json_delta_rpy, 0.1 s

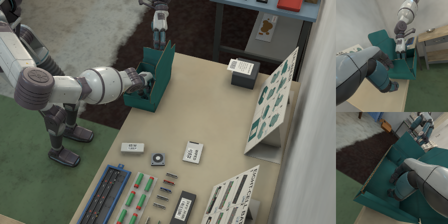R 640 -46 844, 15 3 -99, 0 100 3, 22, tips 23 38 153, 30 81 155, 6 81 155. L 607 177 942, 2 -42 -91, -49 79 -37, 54, tips 21 -20 153, 30 -95 155, 6 -96 154. Base. Camera 1212 -1197 2352, -23 57 -79, 94 34 -3

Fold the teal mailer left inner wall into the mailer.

{"right": {"rotation": {"roll": 0.2, "pitch": -0.1, "yaw": 0.0}, "grip": 0.25}, "left": {"position": {"x": 2.3, "y": -2.2, "z": -0.8}, "rotation": {"roll": 0.4, "pitch": -2.9, "yaw": -6.4}}}
